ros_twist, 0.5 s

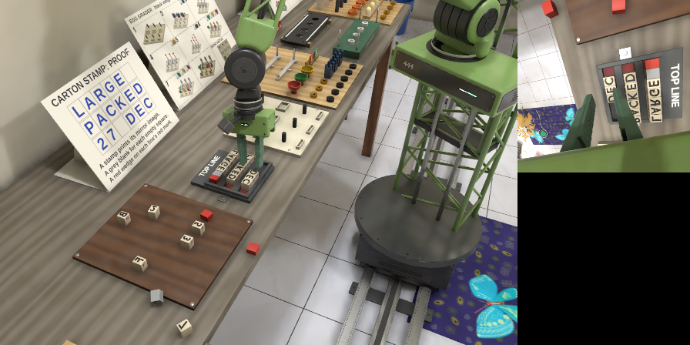R 809 -11 897, 10 20 -98, 51 -85 -12, 30. Base. Camera 1324 701 1611, -46 -61 -64, -80 60 0

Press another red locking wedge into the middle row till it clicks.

twist: {linear: {x: 0.091, y: 0.139, z: 0.002}, angular: {x: 0.18, y: -0.35, z: 0.00}}
gripper: {position: 0.030}
cmd_vel: {linear: {x: 0.000, y: 0.000}, angular: {z: 0.000}}
